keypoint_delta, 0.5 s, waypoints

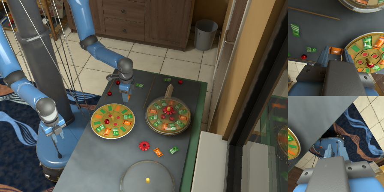R -394 1090 723, 0 100 0, -75 0 -66, 23. L -85 1122 1010, 0 100 0, -26 0 -97, 46. Base. Camera 1211, 0 74 67, 100 0 0

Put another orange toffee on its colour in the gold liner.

R500500501500500499500500499 L451503447500500504499501495 B500500500
